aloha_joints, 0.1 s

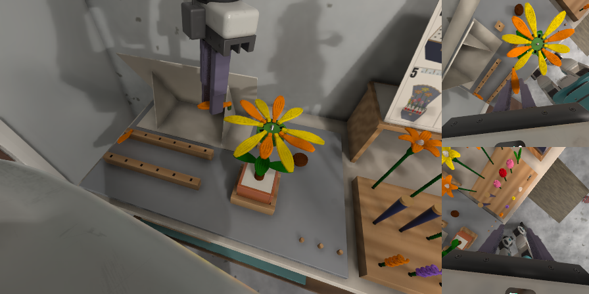R joints 133 68 -104 120 -63 104 104, 335 -300 1103, 0 0 -100, -77 -64 0, 63. L joints 122 43 -103 104 -63 98 27, 406 200 1085, -6 5 -100, -54 -84 0, 21. Torso joints 367. Base. Head 28 50. Camera 137 36 1331, 56 30 -77, 47 -88 0
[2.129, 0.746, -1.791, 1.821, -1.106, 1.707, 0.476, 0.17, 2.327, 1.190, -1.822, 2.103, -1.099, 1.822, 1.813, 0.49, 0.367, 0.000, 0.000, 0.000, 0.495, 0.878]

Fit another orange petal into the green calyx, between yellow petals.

[2.115, 0.586, -1.725, 1.745, -1.070, 1.738, 0.355, 0.00, 2.327, 1.191, -1.822, 2.103, -1.098, 1.822, 1.813, 0.49, 0.367, 0.000, 0.000, 0.000, 0.494, 0.878]
